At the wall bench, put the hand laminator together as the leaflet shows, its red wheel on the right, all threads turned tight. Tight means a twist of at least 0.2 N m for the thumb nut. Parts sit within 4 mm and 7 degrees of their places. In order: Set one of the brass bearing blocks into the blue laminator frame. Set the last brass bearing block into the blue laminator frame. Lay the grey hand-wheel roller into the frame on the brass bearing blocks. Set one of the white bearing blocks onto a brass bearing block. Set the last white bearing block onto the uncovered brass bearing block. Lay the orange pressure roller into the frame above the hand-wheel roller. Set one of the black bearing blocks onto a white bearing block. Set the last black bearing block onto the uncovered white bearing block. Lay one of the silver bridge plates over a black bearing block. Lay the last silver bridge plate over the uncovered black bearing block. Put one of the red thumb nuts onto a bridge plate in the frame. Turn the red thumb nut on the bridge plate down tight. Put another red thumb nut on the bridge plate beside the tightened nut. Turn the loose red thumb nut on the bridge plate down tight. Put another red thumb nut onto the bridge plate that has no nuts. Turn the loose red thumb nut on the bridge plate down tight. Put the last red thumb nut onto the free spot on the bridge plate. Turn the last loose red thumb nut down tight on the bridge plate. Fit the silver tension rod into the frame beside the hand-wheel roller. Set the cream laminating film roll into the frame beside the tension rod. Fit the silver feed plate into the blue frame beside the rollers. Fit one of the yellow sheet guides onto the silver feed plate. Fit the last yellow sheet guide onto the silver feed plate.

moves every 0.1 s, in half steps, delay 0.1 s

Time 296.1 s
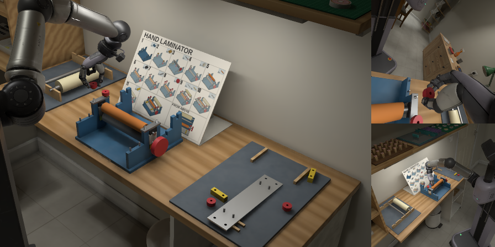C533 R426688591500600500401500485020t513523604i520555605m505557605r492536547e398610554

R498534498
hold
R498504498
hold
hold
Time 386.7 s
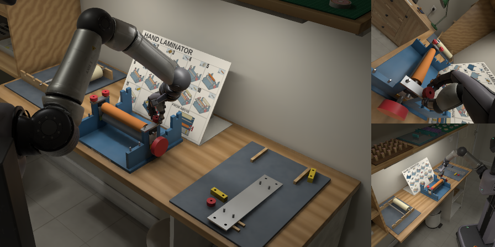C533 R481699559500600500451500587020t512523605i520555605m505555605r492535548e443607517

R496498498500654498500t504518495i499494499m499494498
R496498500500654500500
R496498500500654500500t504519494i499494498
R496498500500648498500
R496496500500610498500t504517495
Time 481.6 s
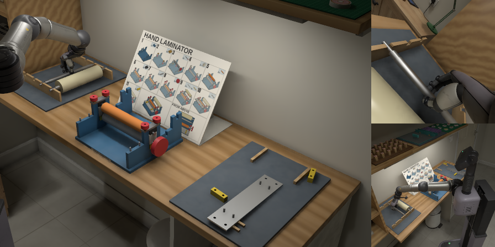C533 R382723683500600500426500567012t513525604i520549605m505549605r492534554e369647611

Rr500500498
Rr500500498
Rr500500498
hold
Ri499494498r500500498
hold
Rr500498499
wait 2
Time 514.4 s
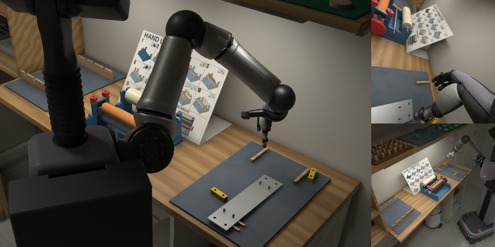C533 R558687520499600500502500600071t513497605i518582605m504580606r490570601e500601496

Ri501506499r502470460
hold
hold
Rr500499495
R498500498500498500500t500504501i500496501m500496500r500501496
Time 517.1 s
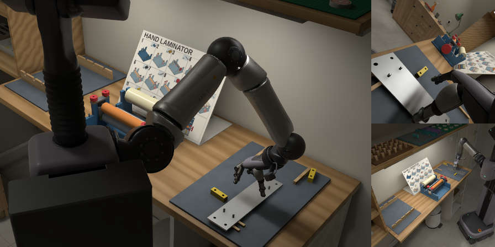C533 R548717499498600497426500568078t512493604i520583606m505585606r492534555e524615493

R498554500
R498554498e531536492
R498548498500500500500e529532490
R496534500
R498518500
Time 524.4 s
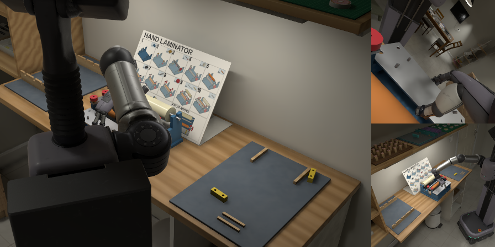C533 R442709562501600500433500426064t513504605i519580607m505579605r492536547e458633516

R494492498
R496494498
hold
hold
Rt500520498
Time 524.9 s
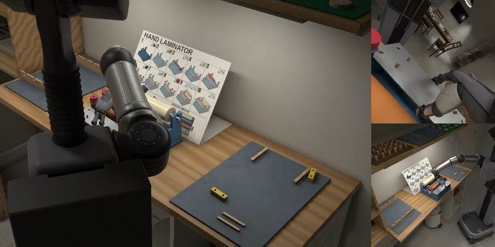C533 R441709562500600500433500425064t513504605i519580607m505579605r492536547e458633516

hold
hold
R500498498502498500500
R500500498
R500502498
R500504496
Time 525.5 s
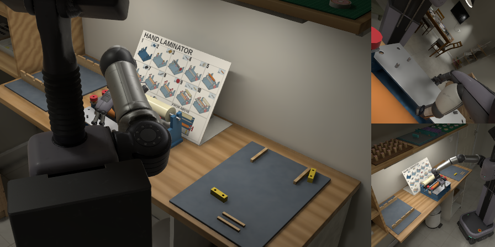C533 R441709562500600500434500425063t513504605i519580607m505579605r492536547e458633516

R498504496
R498504496
hold
R498502498
R500502498
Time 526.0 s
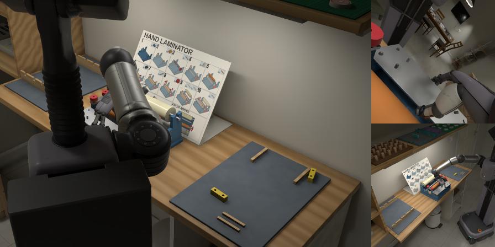C533 R441710562500600501434500425063t513504605i519580607m505579605r492536547e458634516

R500502498
hold
hold
Rt499520499i500496501
R498498496
hold
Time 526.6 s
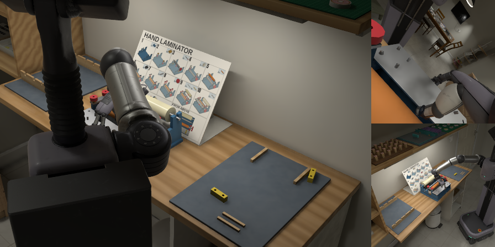C533 R441711562500600501434500425063t513504605i519580607m505579605r492536547e458634516

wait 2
R500498498
R500500498
R500502498
R500502498
hold
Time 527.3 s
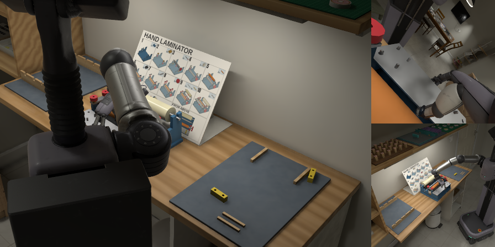C533 R441712562500600500434500425064t512504605i519580607m505579605r492536547e458635516

hold
hold
R498490496500498500500
R498482496
R498476496
R498476496
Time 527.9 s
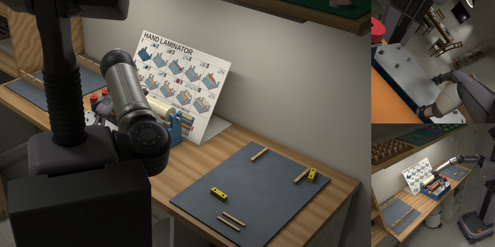C533 R441712562500600500434500425064t512504605i519581607m505579605r492536547e458635516

R498480496
hold
R498492498
hold
hold
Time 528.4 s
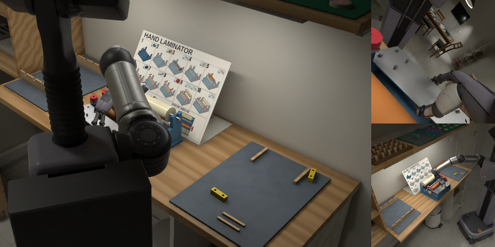C533 R441709562500600500435500424064t513504605i519580607m505579605r492536547e458633515

hold
hold
R498498498500502498500
R498500498
R498502498
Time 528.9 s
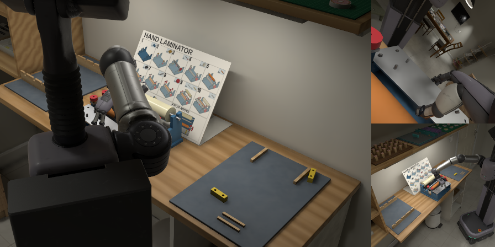C533 R441709562500600500434500424064t513504605i519580607m505579605r492536547e458633515

R500504498
R500504498
hold
R500502498
R498502496
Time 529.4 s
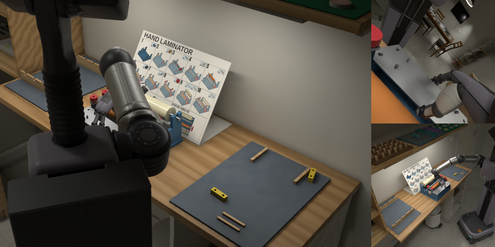C533 R441710562500600500434500425064t513504605i519580607m505579605r492536547e458634516

R498504496
hold
hold
R500498498
R500498498
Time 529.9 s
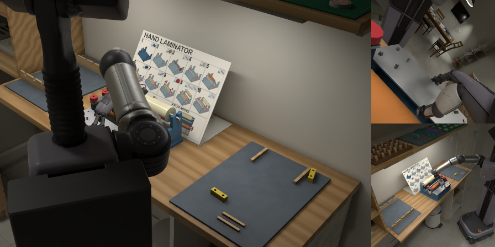C533 R441711562500600500434500425064t512504605i519580607m505579605r492536547e458635516

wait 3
R498498496
R498500496
R498502496
R500502498
R500500498
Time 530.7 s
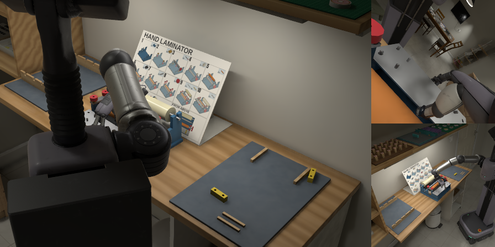C533 R441712562500600500434500425064t512504605i519580607m505579605r492536547e458635516

hold
hold
R498502496
R498506496
hold
hold
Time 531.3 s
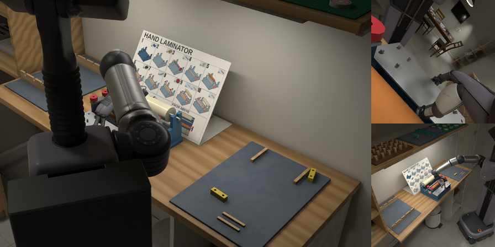C533 R441713562501600500434500425064t512504605i519580607m505579605r492536547e458636516

R500498498t501519499
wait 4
R498498498t500510500i500498500m500493500
Rt499500500i500501500m500499500
Rt500498500i500501500m500501500
Rt500498500i500502500m500502500
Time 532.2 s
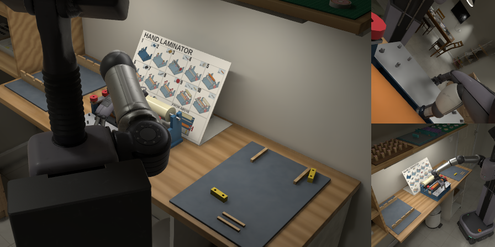C533 R441713562500600500434500425065t513503605i519581607m505579606r492536547e458636516

R500498496
Rm500501500
hold
hold
R500476498
R500452498
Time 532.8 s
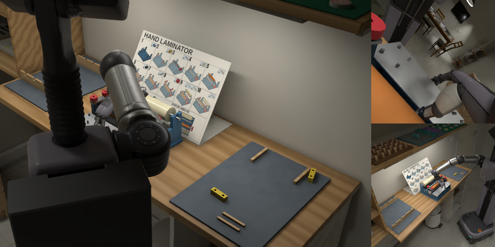C533 R441713562500600500434500425068t513500605i519581607m505581606r492536547e458636516

R498410498
R502380496t500496500i500504499m500501500r500499503
R519366484500502500500i501503499r500498505e509412467
R544374469i501502499r500498506e517402461
R576414446500504500500i501499500r500499505e525402456
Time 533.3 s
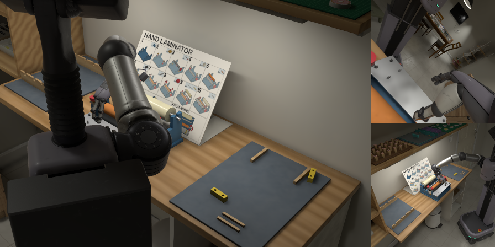C533 R442695561500600500434500425073t513497605i520583606m505582606r492534551e457627513

R603458430500504500500i500499500
R622494416500504500500m500501500r500500502
R630512412500504500500
R631520410498504500500i500500499r500500501
R631524410498504498500
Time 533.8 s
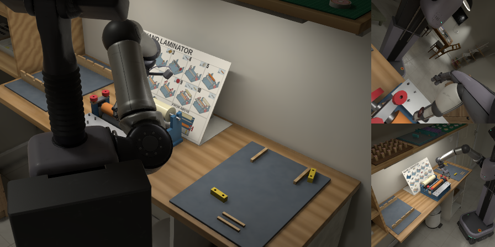C533 R463689548500600501432500427074t513496605i520582606m505583606r492534555e463610505

R631524410498506498500
R631524410i500501500e557472488
R629524410500504500500e565476489
R629524410500504500500e556488498
R629524410500504500500e546500504
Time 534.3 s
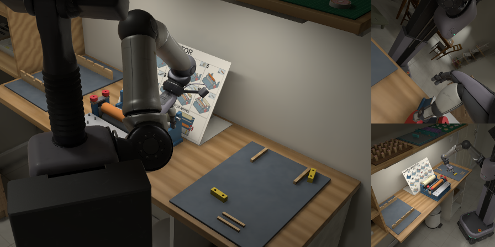C533 R489694530500600500429500429074t513496605i520583605m505583606r492534555e473603501

R629524410500506498500e537512515
R629524410e536524523
R630526412498504498500e537536533
R622532416498504498500e547544536
R611542425e549556542
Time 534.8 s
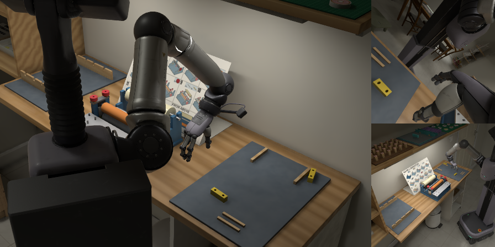C533 R514699513500600500427500432074t513496605i520583605m505583606r492534555e481605504

R584556443500504498500e549560538
R557568459
R530570478
R515564487
R504546494
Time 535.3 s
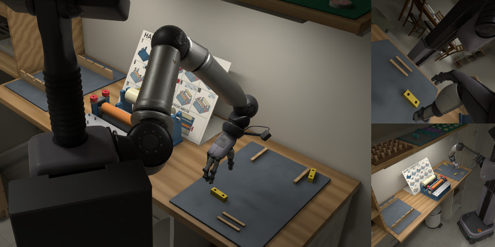C533 R528711504500600500425500433074t513496605i520583605m505583606r492534555e491616511

hold
hold
hold
hold
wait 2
R498512500500498500500t500507500i500492500m500492500
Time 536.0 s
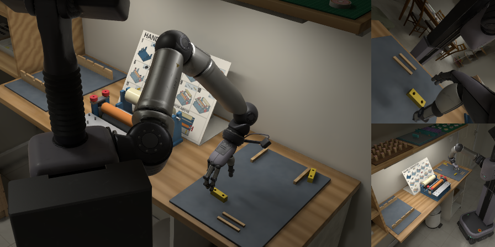C533 R529716504500600500425500433074t513496605i520583605m505583606r492534555e493619513

R498526500500496502500t500511500i500489500m500489500
R496536502t500510500i500489500m500489500
R496538502500496500500t500509500i500489500m500488500
R496534500t500510500i500489500m500488500
R498530498t500509500i500491500m500495500
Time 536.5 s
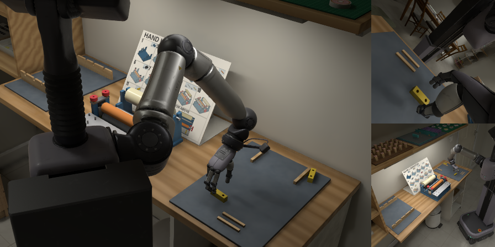C533 R528721504500600500427500432047t513508605i520568606m505568606r492534555e494622514

R498528498t500508500m500494500
R498526498t500503499i500496499m500495499
R498524498t501515496i499490498m500489497r500500498
R498522500t500504499i500497499m500498499r500501500
Rt500499501i500502501m500502501r500500501
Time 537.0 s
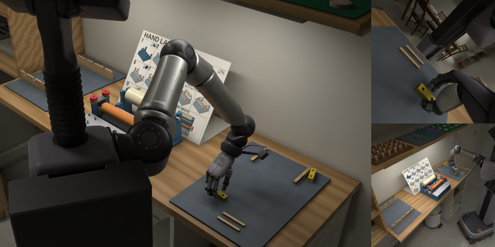C533 R528726504500600500427500432022t513522603i519556604m505556604r492534554e496626515

R500508500r500500501
Rt500496501
Ri500501500m500501500
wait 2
Rt500505500i500495500m500495500
Rt500506500
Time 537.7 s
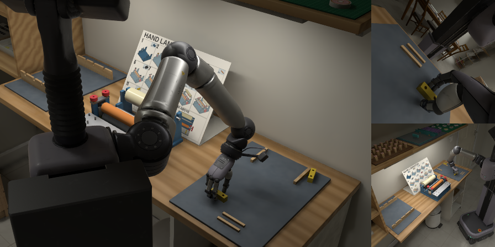C533 R528728504500600500427500432030t513518605i520560606m505560605r492534555e497628516

Ri500494500m500495500
Rt500505500i500494500m500495500
Rt500504500i500494500m500495500
Rt500505500i500494500m500495500
Rt499500500i500497500m500494500
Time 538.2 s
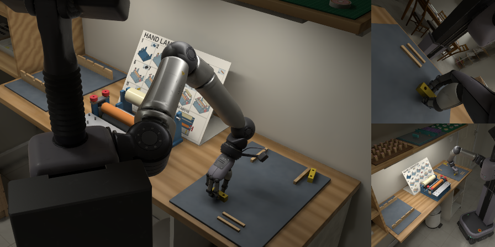C533 R528728504500600500427500432014t513525605i520552606m505552606r492534555e497628516

Rt500504499i500497499m500498499
R498500498t501510497i499495498m500497498r500500499
Rt502516495i499494498m500496497r500500497
Rt502516494i499493497m500494497
Rt502516495i499492497m499493497
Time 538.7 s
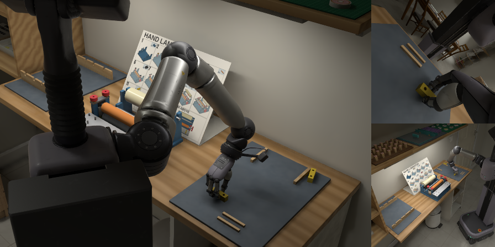C533 R528728504500600500427500432012t513526604i520550606m506551605r492534554e497628516

Rr500500498
Rr500500498
Rm500493497r500500498
hold
Rr500500498
R498494498
R498476498
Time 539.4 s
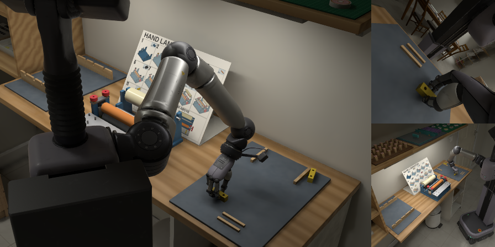C533 R528728504500600500427500432011t513527604i521550605m505551605r492534550e497628516

R492454501500502500500r500501498
R465434513500510500500e469448484
R432428525500522500500
R395434540500536500500
R371448550500546500500r500501499
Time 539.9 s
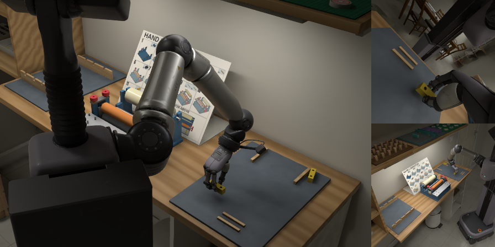C533 R524720506500600500424500435011t513527604i521550605m505551605r492535548e492621514

R358458555500550500500
R354464555500552500500
R350466556500552502500
R350466556500552502500e423458458
R350466560500554502500
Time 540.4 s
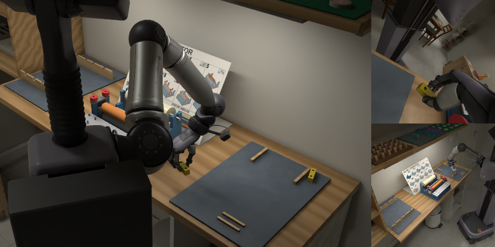C533 R499712516501600500408501462011t513527604i521550605m505551605r492536547e476611509

R355466565500554500500
R359466573502554500500
R362466579502554500500
R366466589502554502500e453480462
R373466596500554502500e469482468
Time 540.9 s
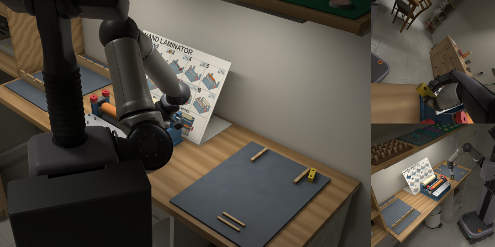C533 R471705530501600500400501496011t513527604i521550605m505551605r492536547e460605500

R380464606500554502500e490484479
R386464611502554502500e495490486
R387462617502554502500e492500495
R389462619502552500500e490508505
R389464619502552500500e483520511
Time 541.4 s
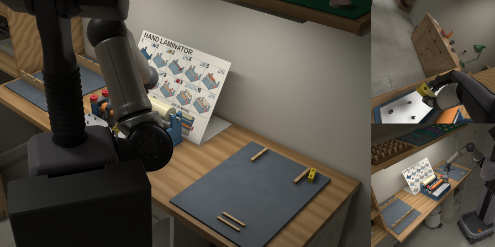C533 R448699550500600499405501532011t513527604i521550605m505551605r492536547e456603495

R393466619502552500500e477528516
R400476610502550502500e476538524
R413494597504544502500e482544529
R439526567504530502500e497544536
R465554539e509542539
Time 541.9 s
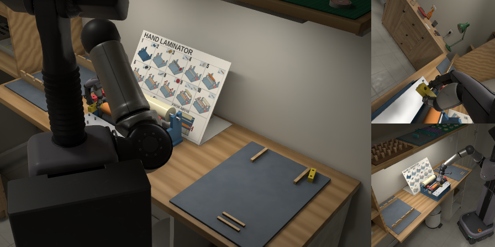C533 R428694571500600499421501561011t513527604i521550605m505551605r492536547e451609499

R485568517502508500500e515538539
R496566506e515534533
R500546500e510524523
Re507512511
R500508498
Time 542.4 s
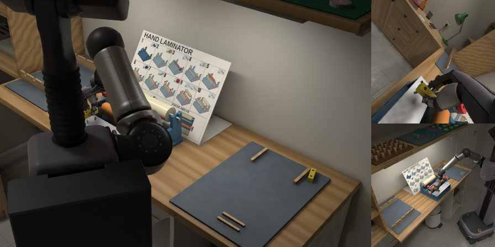C533 R424705577500600499426501567011t513527604i521550605m505551605r492536547e453616505

hold
hold
Rt503515495i498491497
hold
hold
